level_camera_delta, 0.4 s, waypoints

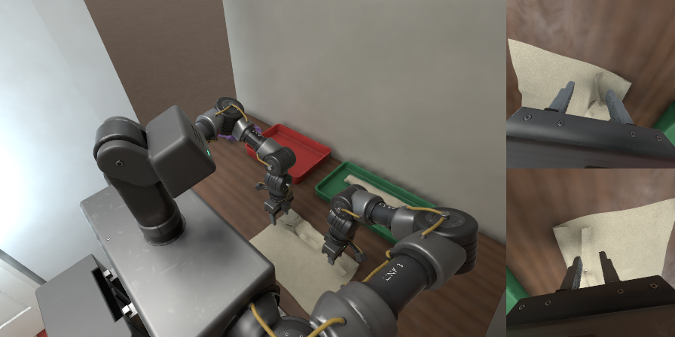R 201 868 454, 0 100 0, -73 0 -68, 33. L 26 867 634, 0 100 0, 73 0 68, 58. Base. Camera 1755, -6 68 73, 100 9 0

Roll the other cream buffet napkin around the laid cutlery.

R501499497501499499500 L499501500500501501494 B499500500
